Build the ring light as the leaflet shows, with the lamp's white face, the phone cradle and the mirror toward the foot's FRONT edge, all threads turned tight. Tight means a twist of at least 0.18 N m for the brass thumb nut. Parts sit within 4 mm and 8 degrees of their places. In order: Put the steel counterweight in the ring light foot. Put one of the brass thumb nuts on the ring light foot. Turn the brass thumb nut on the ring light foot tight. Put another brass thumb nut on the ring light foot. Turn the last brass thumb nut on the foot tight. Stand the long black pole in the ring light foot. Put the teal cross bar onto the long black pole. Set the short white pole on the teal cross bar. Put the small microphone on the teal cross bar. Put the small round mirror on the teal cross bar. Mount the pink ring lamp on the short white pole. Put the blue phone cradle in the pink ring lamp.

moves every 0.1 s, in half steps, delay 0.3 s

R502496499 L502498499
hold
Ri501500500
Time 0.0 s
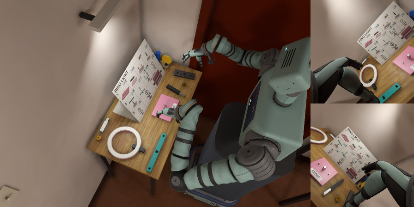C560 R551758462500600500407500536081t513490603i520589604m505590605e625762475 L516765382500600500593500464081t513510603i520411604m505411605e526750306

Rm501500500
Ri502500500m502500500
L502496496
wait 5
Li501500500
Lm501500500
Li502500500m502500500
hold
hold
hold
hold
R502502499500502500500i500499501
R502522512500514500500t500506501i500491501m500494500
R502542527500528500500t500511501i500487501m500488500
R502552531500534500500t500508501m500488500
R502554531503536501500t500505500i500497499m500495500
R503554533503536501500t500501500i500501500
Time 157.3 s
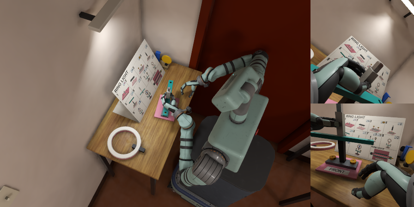C560 R551829455472579446410498543034t513516605i520562605m506563605e653771481 L519796435498498600600506503017t513477604i520446604m505447605e542823323

R464432553503534495500i500505500 Lt500501500i500499500m500499500
R464432553503534495500 Lt500501500
R465434552503536495500 Lt500502500i501498500m500498500
R465434552503536495500 L501498494t500502500i500498500m500498500
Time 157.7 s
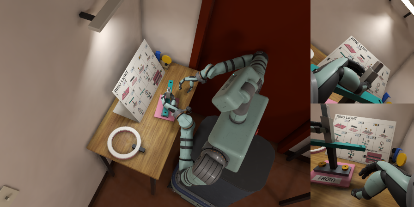C560 R546821462467581451417499555040t513513605i520565605m506566605e653772480 L519796435498498600600507503019t513477604i520446604m506447605e542823323

R464436553503534497500 L501498470t499505500i500494500m500493500
R464440553503532497500 L500496443501502502500i500494501m500493500
R464446553503532495500 L495494429498506504500
R462454555503530495500 L486490423494512508500e479490419
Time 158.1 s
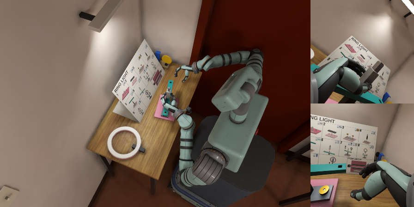C560 R538807475459583463434501575044t513511605i520568605m506568605e647772484 L519797434498498600600506503023t513480604i520443605m506444605e542823323

R459464557505528496500 L475486432489518515500e461482418
R459474560503526497500 L471480441486524517500e425466422
R459482563502524496500 L467478444484526518500e394446422
R459488563502522496500 L467478444484526518500e387426423
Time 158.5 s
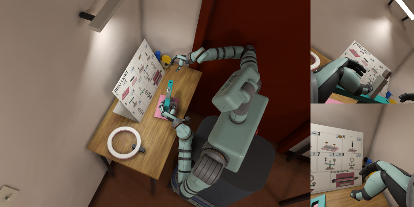C560 R530797488454585474453502588044t513511605i520568605m506568605e636769489 L517796419504502600599511495033t513484604i520438605m506438605e540823308

R457496564503522497500 L467478444483528520500
R456506565503520497500 L470478445484528521500
R455514568503518497500 L470478445485526520500
R455522571503516497500 L467478444484526518500
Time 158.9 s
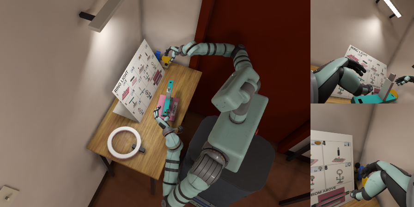C560 R520794503453587483470502595044t513511605i520568605m506568605e623770491 L511792407523517596594522474034t513484604i520438605m506438605e520811290

R453530572503514497500 L468478446483526520500
R453536572504512499500 L468478446483526520500
R457540564503510500500 L468480446483526520500
R461542553503508500500 L468482443481524518500
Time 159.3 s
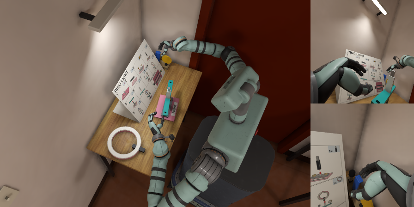C560 R510798519454588490482502598044t513511605i520568605m506568605e609773491 L504788395538533587582531452034t513484604i520438605m506438605e503786274

R467544535503506500500 L468482443481520518500
R473542520503504500500 L469484440480518519500
R485526507 L467486439480516519500
L466488437480512519500e524428485
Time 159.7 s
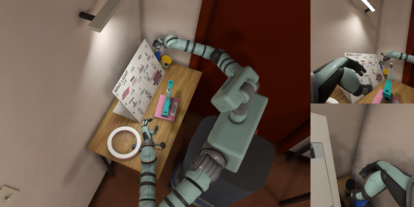C560 R500807532454588494489501599044t513511605i520568605m506568605e595775488 L497785382547550573567534434034t513484604i520438605m506438605e499760265

L468490433479508522500
L468492430478504523500
L468494430477502522500e529380520
L469496432478500523500e528376537
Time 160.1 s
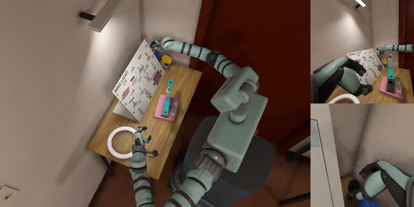C560 R497812534454589495490500600044t513511605i520568605m506568605e590777486 L489783369545568559554532422034t513484604i520438605m506438605e503740260

L466496427479494525500
L465498423478492526500
L465502423475490526500
L465504423475488526500
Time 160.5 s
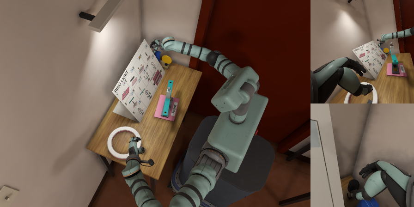C560 R497812534454588495490500600044t513511605i520568605m506568605e590777485 L481783353532583546549527417034t513484604i520438605m506438605e510716263

L465506423475488526500
L465506423475488526500
L465506423476488528500
L467506429478488526500
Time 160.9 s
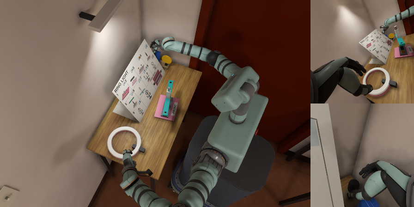C560 R497812534454588495490500600044t513511605i520568605m506568605e590777485 L471784336511594532551522417034t513484604i520438605m506438605e519703267

L480502457484492516500
L496500485
hold
hold
